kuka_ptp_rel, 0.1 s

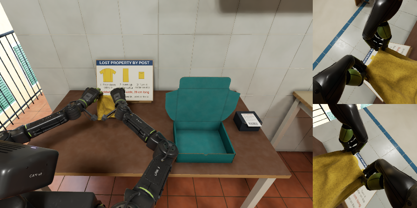R joints 75 25 -68 79 5 -36 44, 737 -61 990, 81 1 -59, 51 47 72, 0, tips 20 46 122, 22 62 127, 3 56 126, -12 51 122, -27 52 109. L joints 83 26 -80 80 3 -38 56, 735 59 991, 81 1 -59, -52 47 -71, 0, tips 15 -55 118, 23 -61 126, 4 -58 126, -13 -51 122, -27 -53 109. Torso joints 288. Base. Camera -121 -309 1572, 80 2 -60, 2 -100 -1

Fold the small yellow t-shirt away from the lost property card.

R: PTP_REL {A1 -1.00, A2 0.78, A3 0.21, A4 2.41, A5 -0.30, A6 -1.52, A7 0.29}
L: PTP_REL {A1 -0.71, A2 0.92, A3 0.09, A4 2.26, A5 -0.12, A6 -1.17, A7 0.14}
